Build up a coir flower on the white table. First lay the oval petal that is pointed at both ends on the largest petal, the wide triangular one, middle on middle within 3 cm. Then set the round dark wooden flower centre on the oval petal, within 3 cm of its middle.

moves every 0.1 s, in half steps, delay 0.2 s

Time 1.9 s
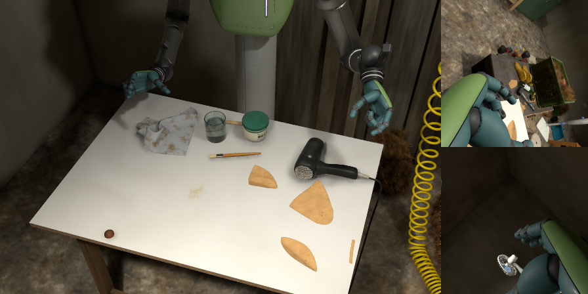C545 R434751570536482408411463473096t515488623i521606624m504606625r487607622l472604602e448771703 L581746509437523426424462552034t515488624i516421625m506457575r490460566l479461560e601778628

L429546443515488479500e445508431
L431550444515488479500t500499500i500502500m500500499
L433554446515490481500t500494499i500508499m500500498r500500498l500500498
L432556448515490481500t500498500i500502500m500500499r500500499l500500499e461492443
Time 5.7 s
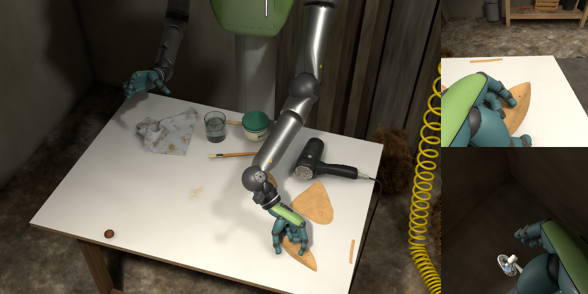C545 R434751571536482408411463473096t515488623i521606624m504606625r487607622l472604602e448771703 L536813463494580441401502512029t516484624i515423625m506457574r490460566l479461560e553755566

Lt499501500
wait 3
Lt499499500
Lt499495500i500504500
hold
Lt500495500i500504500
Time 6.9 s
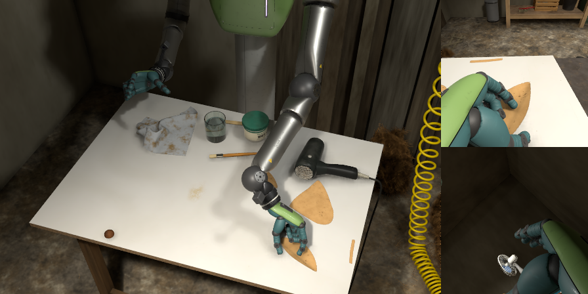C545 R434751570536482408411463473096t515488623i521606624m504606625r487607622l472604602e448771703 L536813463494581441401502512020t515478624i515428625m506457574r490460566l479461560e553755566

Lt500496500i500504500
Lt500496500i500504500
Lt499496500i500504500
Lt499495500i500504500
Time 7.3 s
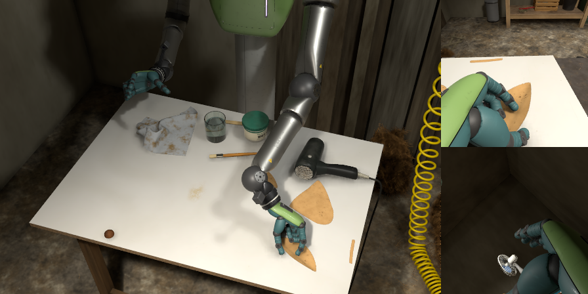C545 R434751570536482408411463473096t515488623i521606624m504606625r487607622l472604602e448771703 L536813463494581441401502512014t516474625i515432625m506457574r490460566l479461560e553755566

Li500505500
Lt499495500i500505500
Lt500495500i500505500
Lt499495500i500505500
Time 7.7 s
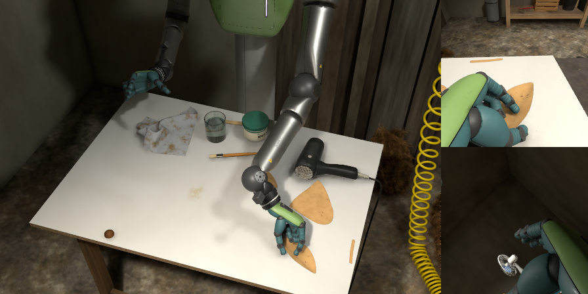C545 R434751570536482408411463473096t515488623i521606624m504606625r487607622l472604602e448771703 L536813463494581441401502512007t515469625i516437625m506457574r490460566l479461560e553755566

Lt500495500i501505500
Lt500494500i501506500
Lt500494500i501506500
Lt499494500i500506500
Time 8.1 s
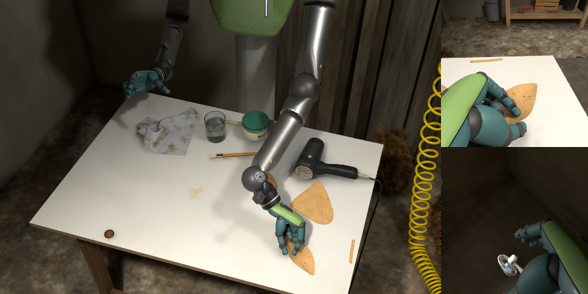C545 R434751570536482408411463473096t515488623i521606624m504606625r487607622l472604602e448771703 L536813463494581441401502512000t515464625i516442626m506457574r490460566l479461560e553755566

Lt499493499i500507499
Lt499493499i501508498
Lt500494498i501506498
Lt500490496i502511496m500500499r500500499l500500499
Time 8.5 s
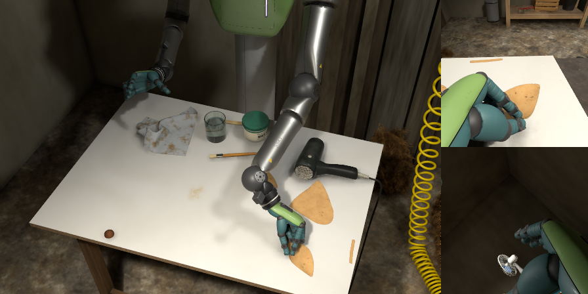C545 R434751570536482408411463473096t515488623i521606624m504606625r487607622l472604602e448771703 L536813463494581441401502512000t516460626i516446626m506457574r490460566l479461560e553755566

Lt500489496i502512496m500500497r500500497l501500497
L500496500
L500486500m500500497r500500497
L503472503m500500497r500500497l501500498
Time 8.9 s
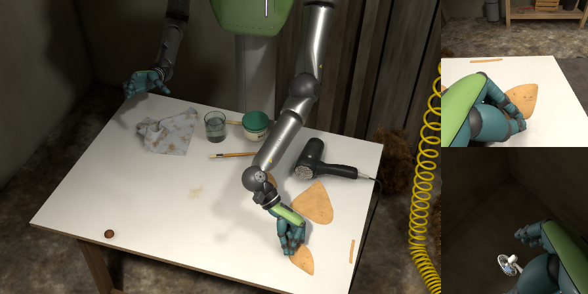C545 R434751570536482408411463473096t515488623i521606624m504606625r487607622l472604602e448771703 L536813463494581441401502512000t516461626i517448626m506457572r490460564l479461558e553755566

L506456510m500500497l500500498
L510448517t500487496m500500497r500500497l500500498
L512448526t500486495i502511496m501500497r500500497l500500498
L513462522t500484494i502513495m501500497l500499498
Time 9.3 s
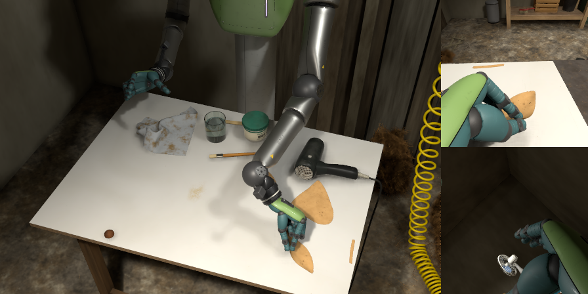C545 R434751570536482408411463473096t515488623i521606624m504606625r487607622l472604602e447771703 L537806464494581441401502512000t516461626i517448626m506456569r490460561l479461555e558758568

L506484510t501481494i503515494m500500497r500499497l500499498
Lt501480494i503516494m500500497l500499498
Lt501478493i503516493m500499498
Li501517493r500499499l500499499
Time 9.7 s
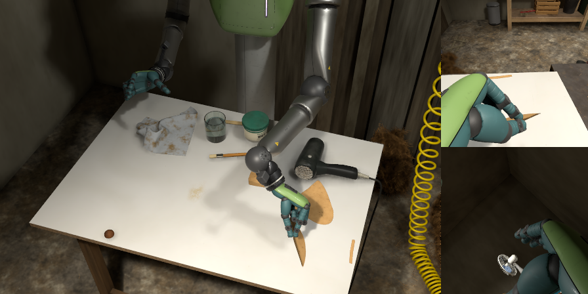C545 R434751570536482408411463473096t515488623i521606624m504606625r487607622l472604602e448771703 L539799468494581441401502512000t517462626i518449625m506456565r490460558l479460553e562761570

Lt501479493m500499499l500499499
Lt501479493r499499499
L504498507i503520492r499499499
L509496521r500498499
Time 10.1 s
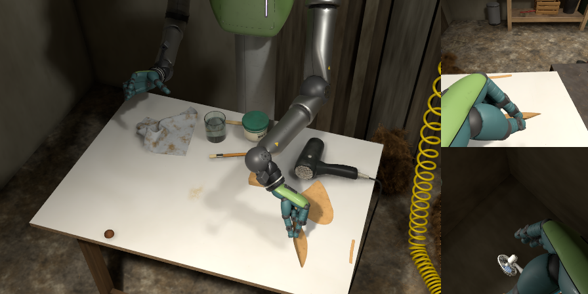C545 R434751570536482408411463473096t515488623i521606624m504606625r487607622l472604602e448771703 L538799468495581441401502512000t515460626i516447626m507455563r490459557l478459551e562761570

L522494545500496500500t501479492i503521491
L539490569502492500500r500499500e549536543
L550490580504486501500t500477491i502522490e554536546
L554494583504482501500
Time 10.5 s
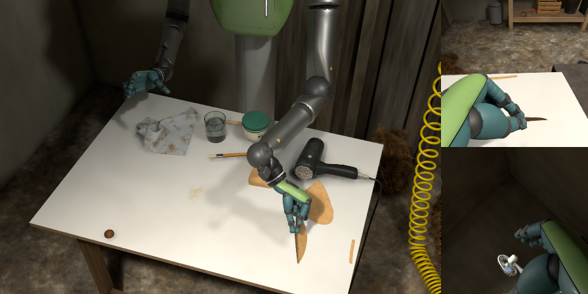C545 R434751570536482408411463473096t515488623i521606624m504606625r487607622l472604602e447771703 L542798475496581441401502510000t517460626i518447626m507455563r490457556l478458551e568767577

L554502583504478501500i504522491
L552514581504478501500
L531532565506478501500
L502550542506478501500e483510520
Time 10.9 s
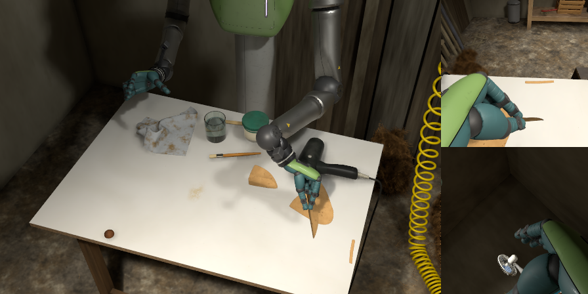C545 R434751570536482408411463473096t515488623i521606624m504606625r487607622l472604602e447771703 L554798496504582443400501495000t515460626i516447626m507455563r490457556l478458551e577774589

L481554518504478501500
L475546502504478501500
L475530494504480501500
L481516495504484501500
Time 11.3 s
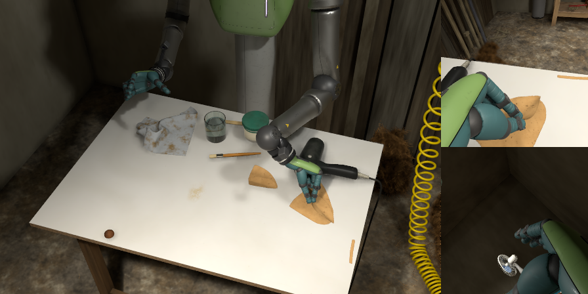C545 R434751570536482408411463473096t515488623i521606624m504606625r487607622l472604602e448771703 L553808502511584447402500480000t515460626i516447626m507455563r490457556l478458551e570775590

L492506498504490501500
L498504500
L500500500500500500500
L500500500
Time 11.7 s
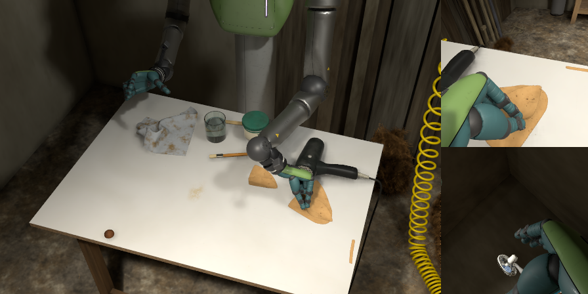C545 R434751570536482408411463473096t515488623i521606624m504606625r487607622l472604602e448771703 L550811501515585450405500470000t515460626i516447626m507455563r490457556l478458551e564773588

hold
hold
Ri499500500m500490500r500497501
Ri497500500m500466493r500476499l501488505
Ri495500500m501445471r501442481l504457504
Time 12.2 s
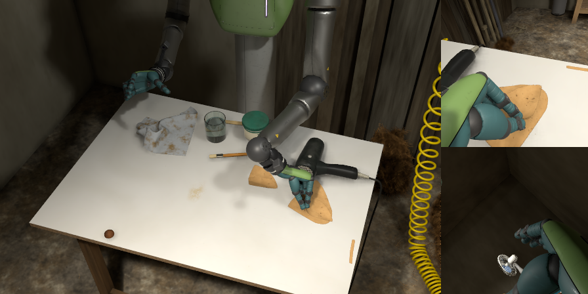C545 R434751570536482408411463473096t515488623i521606624m504606625r487607622l472604602e448771703 L550811501515585450404500470000t515460626i516447626m507455563r490457556l478458551e564773588

Ri495500500m502451457r502440455l507437481
Rm501473461r503462450l506450456
Rm501492479l503477457
Rm501498493r501499489l500498476
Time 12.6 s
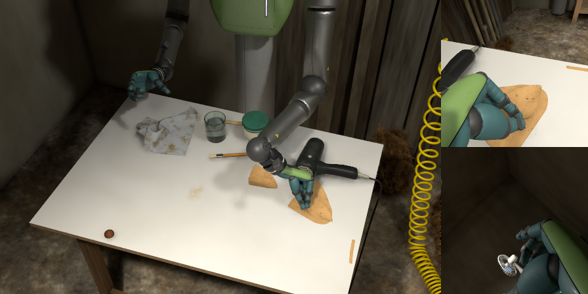C545 R434751570536482408411463473073t515488623i516605624m505547591r489543591l477548597e448771703 L550811501515585450404500470000t515460626i516447626m507455563r490457556l478458551e564773588

Rm501499495r500500498l500501494
R498500500t500502501i500492502m500500496r500500496l500501496
R490500491506500499500t500507502i500487502 L498500500t501486495i502513495m500500502r500501502l500501501
R480500481514502501500t500512501i500484497 L494500499t501505499i500494500m500501507r500502504l501501503
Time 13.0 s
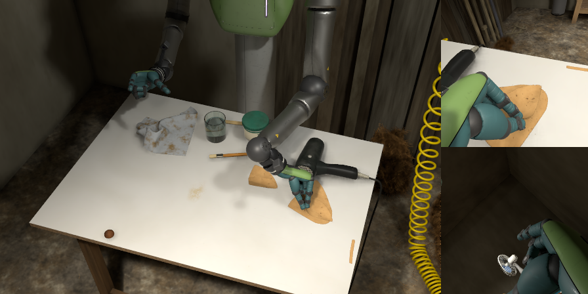C545 R434751570536482408411463473072t515488623i515605624m506543576r490540570l478538562e447771703 L550811501515585450404500470000t515460626i516447626m507455563r490457556l478458551e564773588

R461502459520502501500t500513501i500488494 L492500498t500520499i498478500m500500508r500502508l501502507
R441506438525504500500t500510500i500490487 L494498499t500523498i499477499r500501505l501501505
R436512426529504501500i501489485 L494496499t500519499i499481499m500500502
R443518424529504501500t500501497i500496492 L494494499t500508499i500494499m500500502r500500502l500500502
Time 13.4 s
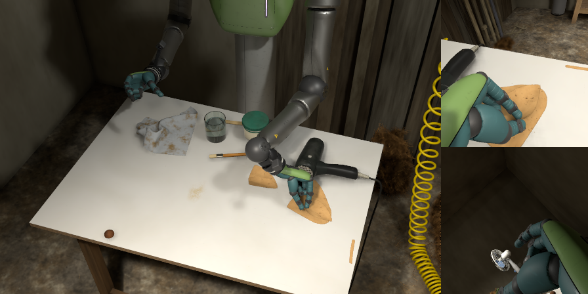C545 R425753561534496406411466469046t515503626i515584619m506544574r490540567l478539560e451776694 L549811501515585450404500470016t515474625i515431626m507456570r490459563l479460557e563773587

R448526419529504501500t500505493i500497495 L494488499t500502500m500501503
R453532416531504501500t500510485i500498498 L497480497t500499500r500500502l500500502
R459536418531504501500t501511484 L505466495500504500500r500500502
R462540419531504501500t500508493i500499499r500501499e489502404 L517454490500508500500r500501501
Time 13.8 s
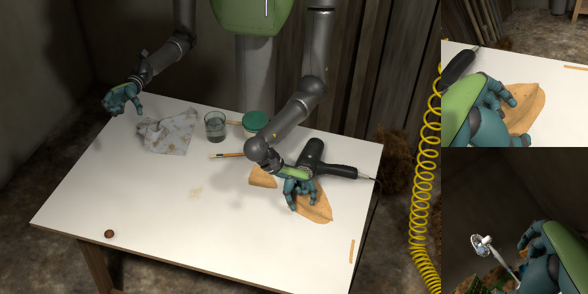C545 R414759544532516407411473465036t516510618i516577608m506544574r490540567l478539560e456783670 L548808500515585450404500470027t515482624i515424625m507456573r490459565l479461559e562772586

R469544418531506501500t500508501i501491498m500500498r500501498l501500498e464494419 L541444475500512500500
R473548419529506501500t500501497i500500501m500499500r500500499l501500500e453488431 L561438460500514500500
R476552420529504501500t500502498i501497499m500500499e449484432 L576440449500516500500e567484471
R478554421528504503500t500498496i499505501m500500501r500500501l500500501e448478434 L581448446500516500500e568480474
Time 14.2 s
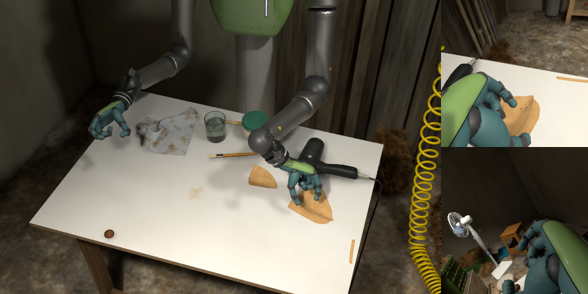C545 R407768528529534411410479462024t516519612i517572607m506544573r490540565l479539559e449782651 L554798496512585449403500477026t515481624i515424625m507456574r490460566l479460559e571771584

R484556422530506503500t500499498e446472433 L586456445500516500500e565480477
R486560422531506501500e445466431 L588460443500516500500e564478481
R488562423529504501500i500501500e450460426 L589462442500518500500e563474480
R492564424529504501500e469456418 L591464442498516500500e558472481
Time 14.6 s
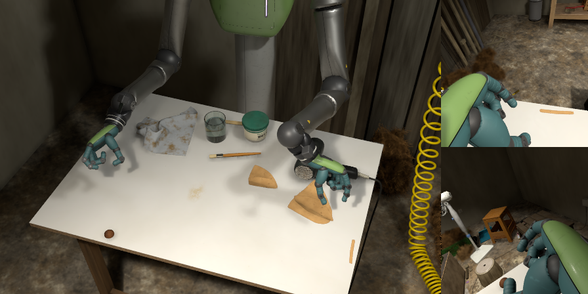C545 R404781510526553420409486461027t516518607i516576608m506544574r490540566l479539559e438776636 L572787485505586448401500489026t515481624i515424625m507456574r490460566l479460559e585766579

R497566429529504501500e480452415 L581470448498516500500e551474486
R499570430531504501500e492446405 L571474454500516500500e546474489
R498566440530504503500e509442405 L549482469500514500500
R502558451528504503500e516438409 L531488481498510500500
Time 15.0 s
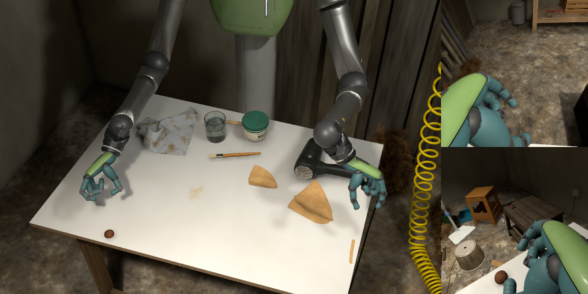C545 R403799492524571434408495462027t516518606i516576608m506544574r490540566l479539559e433765616 L593779472498585448400500503026t515481624i515424625m507456574r490460566l479460559e597760575

R504544468524504502500 L515496491500506500500
R504528484518504500500
R503514495512502501500 L500500500
hold
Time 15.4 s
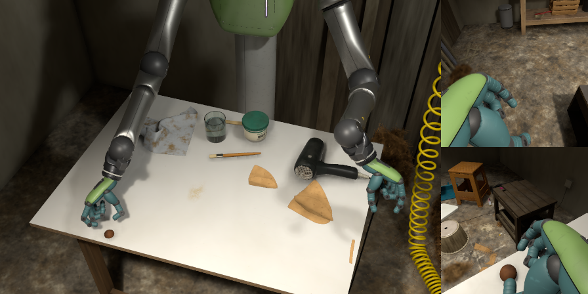C545 R403809485521582447407501464027t516518606i516576608m506544574r490540566l479539559e436754601 L597777469495585448400500509026t515481624i515424625m507456574r490460566l479460559e600759575

hold
hold
R503512497499494498500
R504524493497490497500
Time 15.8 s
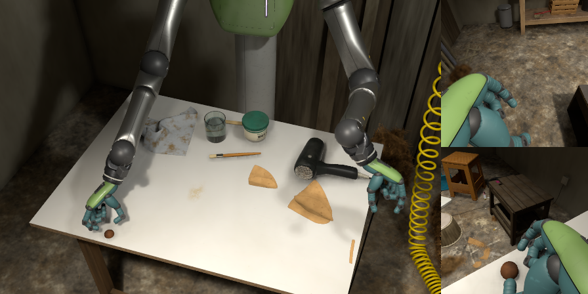C545 R404809484520584449407501464027t516518606i516576608m506544574r490540566l479539559e437752600 L597777469495585448400500508026t515481624i515424625m507456574r490460566l479460559e600759575

R504526491496492499500
R504524493
R503520497
R502516499
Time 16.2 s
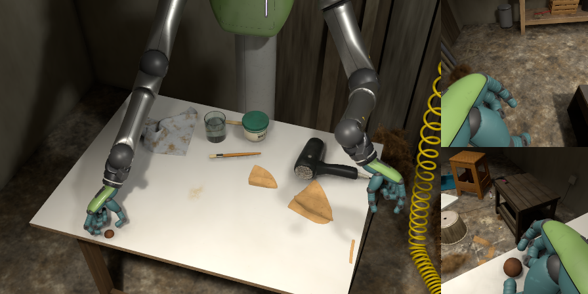C545 R405814483524582448409501459027t516518606i516576608m506544574r490540566l479539559e437748596 L597777470495585448400500508026t515481624i515424625m507456574r490460566l479460559e600759575

R500512500
R500508500
hold
hold
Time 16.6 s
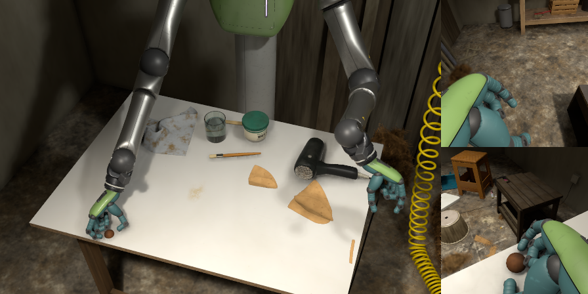C545 R405817482524582448409501459027t516518606i516576607m506544574r490540566l479539559e438745593 L597777470495585448400500508026t515481624i515424625m507456574r490460566l479460559e600759575

R500506502504500501500t500503500i500498500
Rt501508500i501492500
Rt501512500i501488501
R501506502502500500500
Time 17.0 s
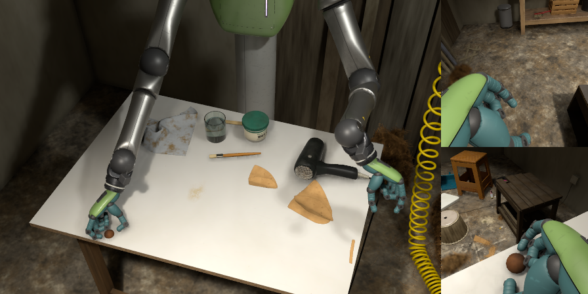C545 R405817482523583450409501459026t516519606i516575607m506544574r490540566l479539559e438744592 L597777470495585448400500508026t515481624i515424625m507456574r490460566l479460559e600759575

hold
Rt499495500i500499499
Rt499496499i501497498m500500498r500500498l500500499
Rt499499498i501495497m500500497r500500497l501500497
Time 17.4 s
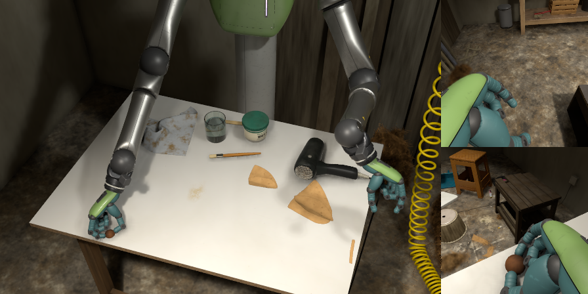C545 R405817482523584450409500459013t518527607i517566608m506544574r490540566l479539559e438744592 L597777470495585448400500509026t515481624i515424625m507456574r490460566l479460559e600759575

Rm500500497
R501504502t500505499i501494499m500500497r500500497l501501497
R500500502m500500497r500500497l501500497
R502492500t500505499m500500497r500500497
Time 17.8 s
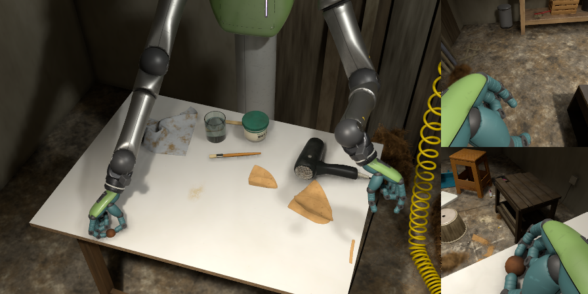C545 R405817483523584450409501459014t517525606i518564607m506544571r490540563l479539556e438744592 L597777470495585448400500508026t515481624i515424625m507456574r490460566l479460559e600759575

R508480500t499503499m500500497r500500497l500500498
R514468501t499501499i500496499m500500497r500500497l500500498
R524466504t499500499m500500497r499501498l500501499
R528468503t500500499m500501499l500501500
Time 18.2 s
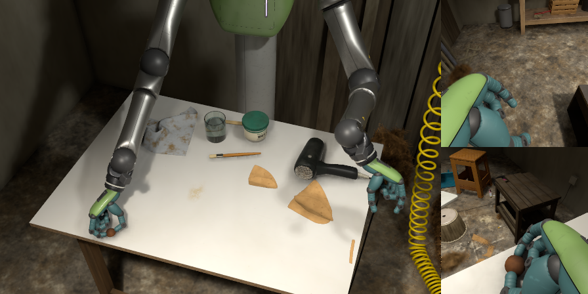C545 R406814483523584450409501459013t518526607i518565608m506544567r491540560l479539554e438750597 L597777469495585448400500509026t515481624i515424625m507456574r490460566l479460559e600759575

R520482503r499502500
Ri500497499m500500501
R500502500500500498500
hold
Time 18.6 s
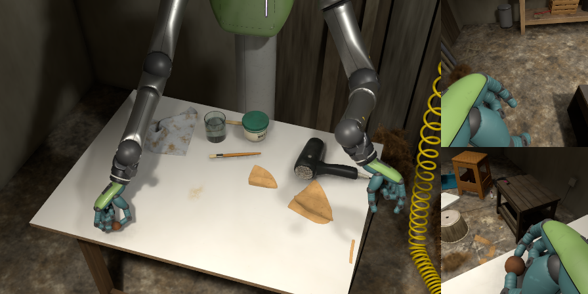C545 R411809484523584450409501459014t518525607i518564608m506544566r490541559l479540553e439754600 L597777469495585448400500508026t515481624i515424625m507456574r490460566l479460559e600759575

hold
hold
R500500500e485496502
Re472492505
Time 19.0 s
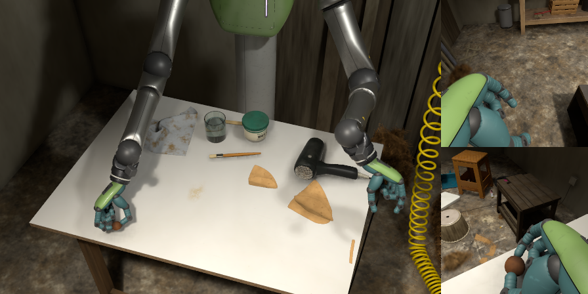C545 R410809483524584450409501459014t518525607i518564608m506544566r490542559l479541553e439754600 L597777469495585448400500508026t515481624i515424625m507456574r490460566l479460559e600759575

Re470490505
Re472488503
Re473486502
R498500501500500500500e473484502
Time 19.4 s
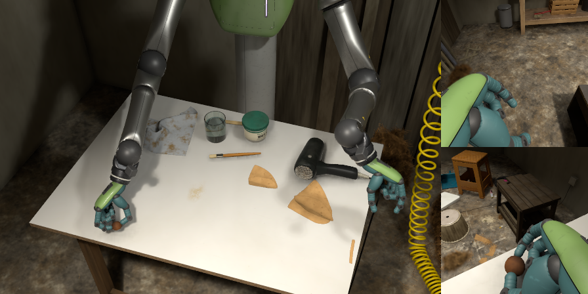C545 R411809483523584450409501459014t518525607i518564608m506544566r490542559l479541553e433752601 L597777469495585448400500508026t515481624i515424625m507456574r490460566l479460559e600759575

Re473482500
Re476480498
Re476478496
Re479478495
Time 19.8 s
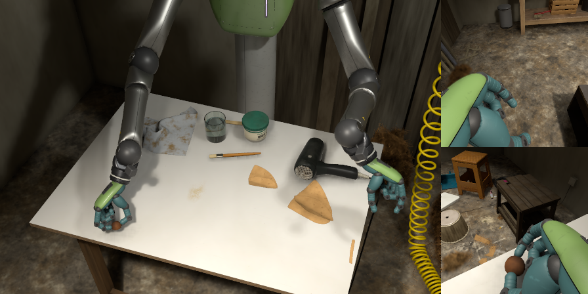C545 R411809483523583450409501459014t518525607i518564608m506544566r490542559l479541553e427748600 L597777469495585448400500508026t515481624i515424625m507456574r490460566l479460559e600759575

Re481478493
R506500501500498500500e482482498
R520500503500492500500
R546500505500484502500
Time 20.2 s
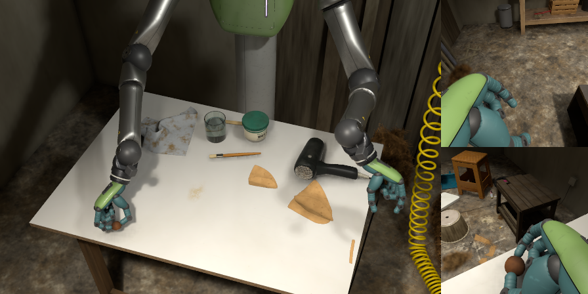C545 R411809483524583450409501459014t518525607i518564608m506544566r490542559l479541553e423743599 L597777469495585448400500508026t515481624i515424625m507456574r490460566l479460559e600759575

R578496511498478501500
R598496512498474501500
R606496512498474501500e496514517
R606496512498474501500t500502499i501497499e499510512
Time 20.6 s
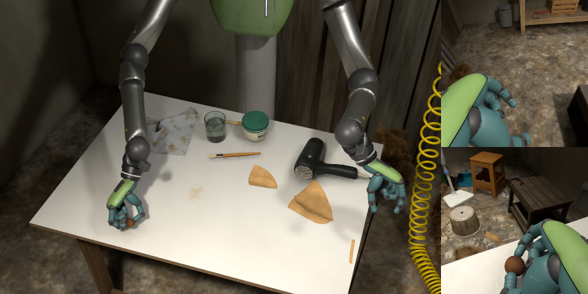C545 R430808486531583454418499443013t518526606i518562608m506544566r490542559l479541553e421747604 L597777469495585448400500509026t515481624i515424625m507456574r490460566l479460559e600759575

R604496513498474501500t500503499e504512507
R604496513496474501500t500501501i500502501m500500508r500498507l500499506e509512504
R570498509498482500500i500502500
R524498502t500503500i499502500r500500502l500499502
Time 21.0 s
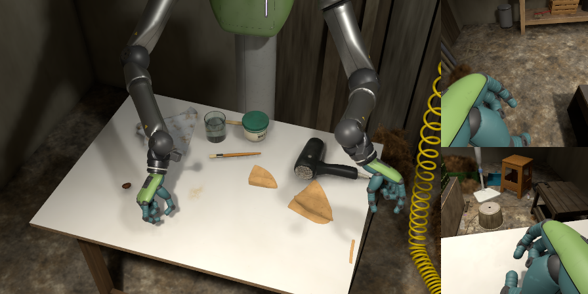C545 R450807489537583458429496430010t518528606i518561607m506544568r490541560l479540555e421749605 L597777469495585448400500508026t515481624i515424625m507456574r490460566l479460559e600759575

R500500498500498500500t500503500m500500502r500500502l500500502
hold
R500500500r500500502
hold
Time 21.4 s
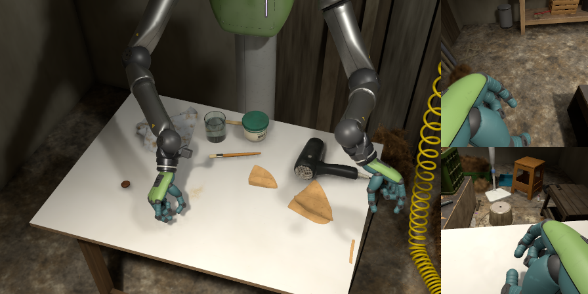C545 R454807490539582459431496428008t518530606i518563607m506543574r490540565l478539559e422750605 L597777469495585448400500508026t515481624i515424625m507456574r490460566l479460559e600759575

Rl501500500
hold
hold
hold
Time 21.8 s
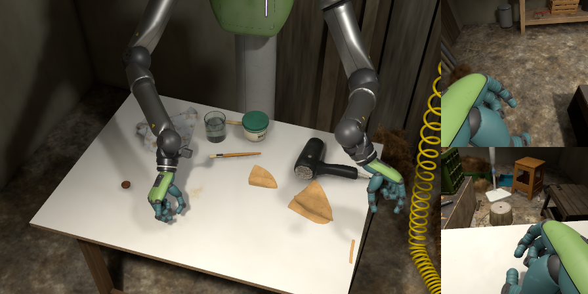C545 R454807490539582459431497428008t518531606i518563607m506543574r490540566l479539560e422750605 L597777469495585448400500508026t515481624i515424625m507456574r490460566l479460559e600759575

hold
Rt500499501i500501502
Rt500494507i498508510
Rt501481516i497523517
Rt501466516i497532514
Rt500467509i500531505
Rt498479502
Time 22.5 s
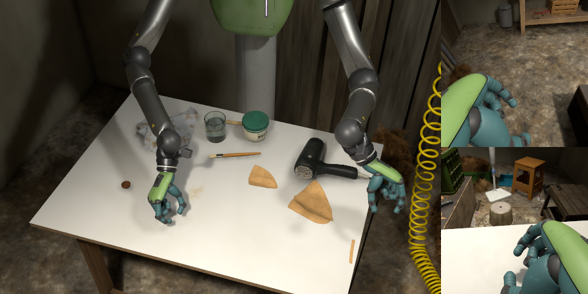C545 R454807490539582459431497428028t518519618i515580622m506543574r490540566l479539560e422750605 L597777469495585448400500508026t515481624i515424625m507456574r490460566l479460559e600759575

Rt497489499i501508499
Ri500503499
Rt499497499
R500500502501500502500t500507501i500491502
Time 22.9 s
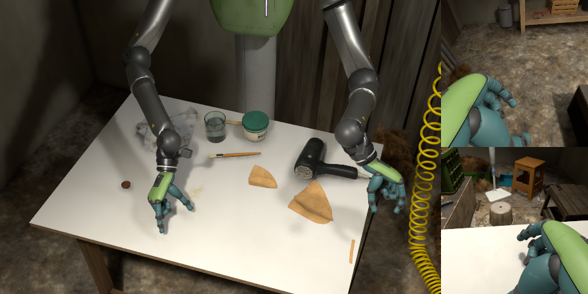C545 R453807490539582459431496428070t516490624i515605624m506543574r490540566l479539560e422750605 L597777469495585448400500508026t515481624i515424625m507456574r490460566l479460559e600759575

R497498505504498507500t500513501i500488501
R489494510509496515500t500515501i500490500
R481488518515494524500t500512500
R473486526518492529500t500512500i500494499
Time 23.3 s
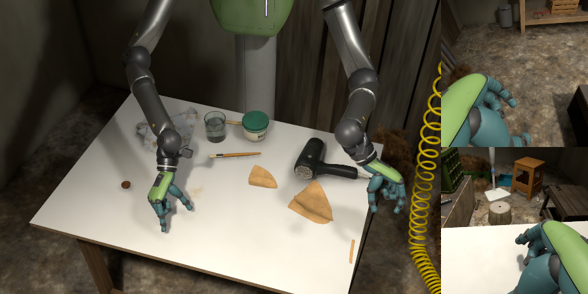C545 R453807491536585461432495427055t516498624i515593627m506543574r490540566l479539560e421748605 L597777469495585448400500508026t515481624i515424625m507456574r490460566l479460559e600759575

R472486528518492529500t500513500i500490500
R470486528518492529500t500511500i500489500
R472488530519490531500t500503500i500491500e479472495
R472490530519490531500t500502500e481472495
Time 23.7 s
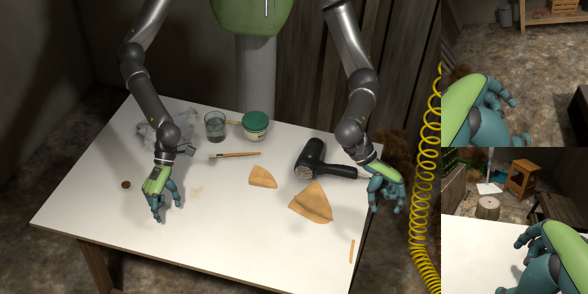C545 R446804497518595473438490422035t516513625i515583626m506543574r490540566l479539560e416744605 L597777469495585448400500509026t515481624i515424625m507456574r490460566l479460559e600759575

R470492530518492529500t500498500i500499500e484478496
R472494530518492529500t500504499i500495499m500500499r500500499l500500499
R470492530519492531500t500501500i500499500m500500501r501500500l500499500
R472494530519492531500t500503500i500496500m500501500r501500500
